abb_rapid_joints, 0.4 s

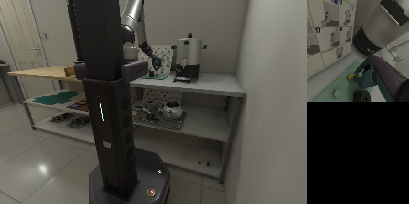R joints -11 51 5 84 -52 55 119, 617 31 847, 0 0 -100, 34 -94 0, 0, tips 15 37 124, 17 54 126, 6 44 69, -10 40 61, -21 40 55. Torso joints 663. Base. Camera -598 -419 1044, 86 35 -37, 37 -93 -2
MoveAbsJ [-11.4,50.5,4.7,84.1,-52.2,54.8,119.2], vmax, fine, tool0;
g_MoveTo 0.0;
Set_thumb [15.1,36.9,123.7];
Set_index [17.2,54.3,125.5];
Set_middle [6.2,43.7,69.1];
Set_ring [-9.8,40.1,61.3];
Set_little [-20.9,39.8,55.3];
Set_torso [663.3];
Set_base [0.0,0.0,0.0];

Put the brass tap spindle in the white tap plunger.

MoveAbsJ [-11.3,49.6,4.9,84.1,-51.8,55.4,118.4], vmax, fine, tool0;
Set_thumb [15.9,44.4,121.5];
Set_index [17.5,45.2,122.3];
Set_middle [6.3,43.8,64.8];
Set_ring [-9.7,40.9,57.0];
Set_little [-21.0,40.2,52.9];
Set_base [0.1,-0.1,0.0];
